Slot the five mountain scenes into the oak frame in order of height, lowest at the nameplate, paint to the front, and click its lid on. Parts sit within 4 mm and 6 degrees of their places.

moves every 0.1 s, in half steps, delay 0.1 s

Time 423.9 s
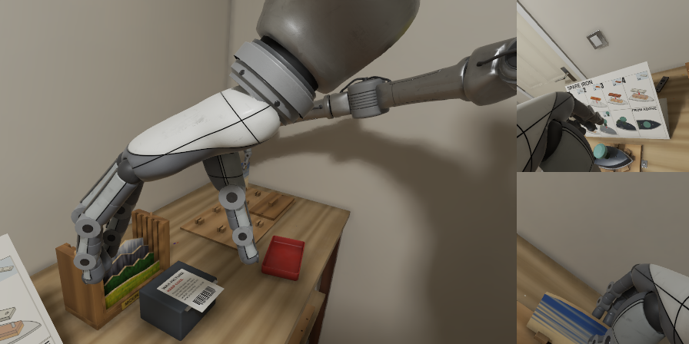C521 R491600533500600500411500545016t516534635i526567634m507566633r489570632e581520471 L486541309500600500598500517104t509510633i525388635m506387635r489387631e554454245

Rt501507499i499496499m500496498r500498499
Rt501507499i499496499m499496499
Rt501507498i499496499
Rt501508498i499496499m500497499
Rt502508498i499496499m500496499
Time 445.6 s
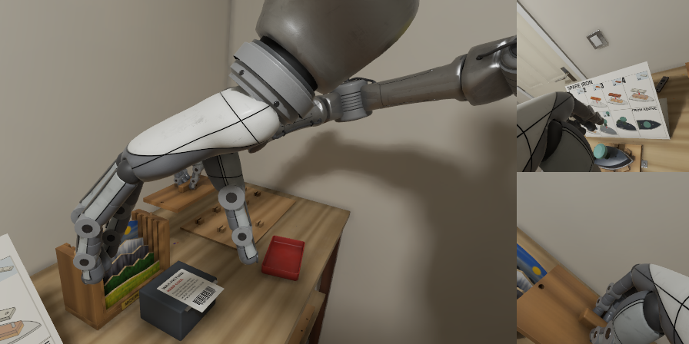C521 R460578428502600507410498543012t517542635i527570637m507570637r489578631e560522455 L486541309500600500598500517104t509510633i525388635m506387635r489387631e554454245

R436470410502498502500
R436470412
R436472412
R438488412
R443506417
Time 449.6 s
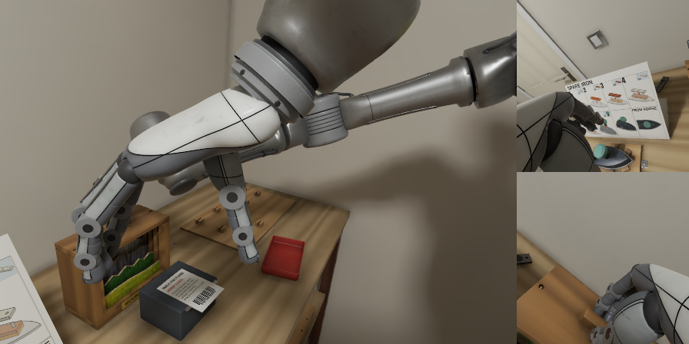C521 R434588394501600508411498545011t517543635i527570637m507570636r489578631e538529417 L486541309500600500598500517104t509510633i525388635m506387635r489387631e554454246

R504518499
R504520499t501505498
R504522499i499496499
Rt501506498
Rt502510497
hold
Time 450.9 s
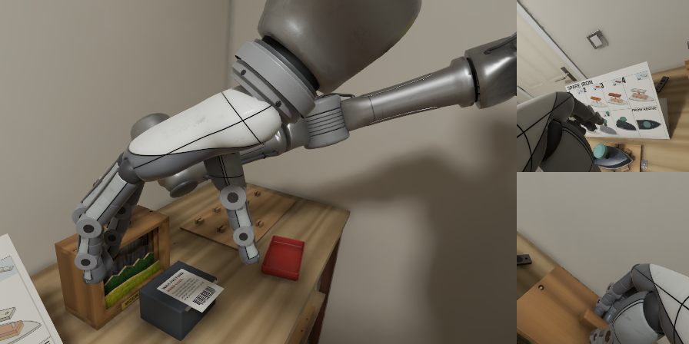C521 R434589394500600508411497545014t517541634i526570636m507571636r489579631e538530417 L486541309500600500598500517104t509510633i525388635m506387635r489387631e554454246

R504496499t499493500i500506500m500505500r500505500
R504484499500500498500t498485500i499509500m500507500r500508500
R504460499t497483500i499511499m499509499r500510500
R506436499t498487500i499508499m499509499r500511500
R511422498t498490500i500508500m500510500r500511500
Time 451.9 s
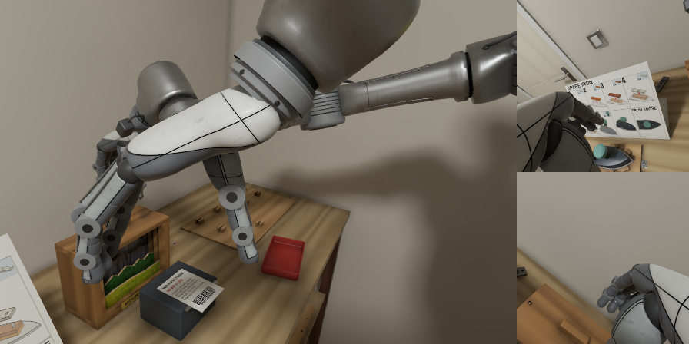C521 R439565393500600508411497545066t512512634i525592636m507595636r489606631e538522426 L486541309500600500598500517104t509510633i525388635m506387635r489387631e554454246

R558442481i500504500m500504500
R553450485
R539464486m500498500r500499500
R524478492r500498500
R511490494m500498500r500497500
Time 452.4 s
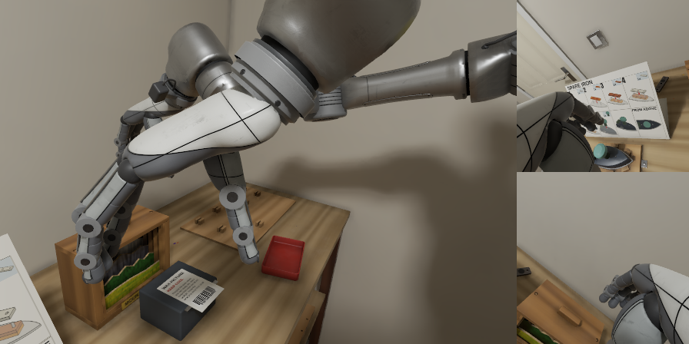C521 R452552389500600508411497545084t511502634i525600636m507602636r489613631e541519433 L486541309500600500598500517104t509510633i525388635m506387635r489387631e554454246

R507496497
Rr500498500
Rr500497500
Rr500497500
Rr500497500
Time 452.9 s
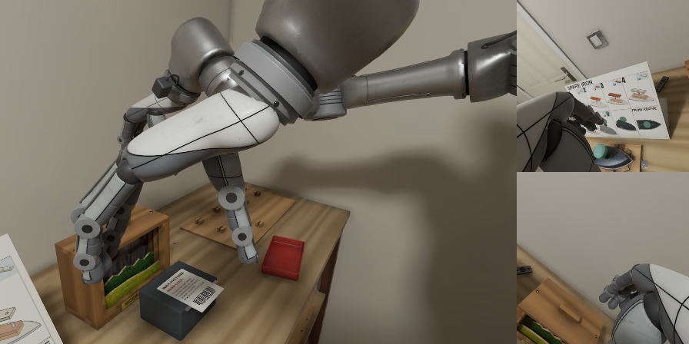C521 R453551389501600508411498545083t511502634i525600636m507600636r489609631e541519434 L486541309500600500598500517104t509510633i525388635m506387635r489387631e554454246

Rr500497500
Rr500497500
Rr500497500
hold
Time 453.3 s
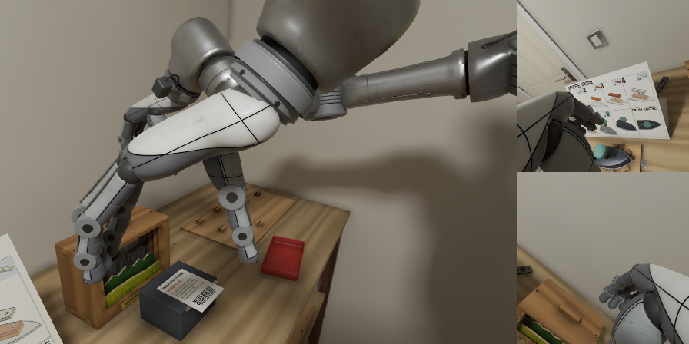C521 R453551389501600508411498545083t511502634i525600636m507600636r489605631e541519434 L486541309500600500598500517104t509510633i525388635m506387635r489387631e554454246

Rr500497500
done
